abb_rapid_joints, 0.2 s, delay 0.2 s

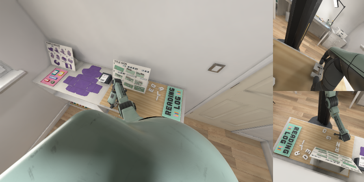R joints -62 34 44 29 -102 -129, 235 471 31, 0 0 -100, -98 -19 0, 30, tips 21 22 132, 22 89 131, 8 53 86, -13 48 77. Torso joints 792. Base. Head 41 58. Camera 82 45 937, 40 34 -85, 65 -76 0
MoveAbsJ [-62.1,33.5,44.4,28.6,-101.8,-129.0], vmax, fine, tool0;
g_MoveTo 30.1;
Set_thumb [20.9,21.8,131.8];
Set_index [21.7,89.1,131.4];
Set_middle [8.3,52.9,86.0];
Set_ring [-13.3,48.3,76.8];
Set_torso [791.7];
Set_base [0.0,0.0,0.0];
Set_head [40.6,58.4];

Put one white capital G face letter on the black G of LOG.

MoveAbsJ [-60.8,28.7,59.0,32.2,-106.7,-118.0], vmax, fine, tool0;
g_MoveTo 15.1;
Set_thumb [22.3,29.9,128.7];
Set_index [23.1,82.2,128.7];
Set_middle [8.3,52.9,79.9];
Set_ring [-13.3,49.3,72.8];
Set_base [-0.1,0.0,0.0];
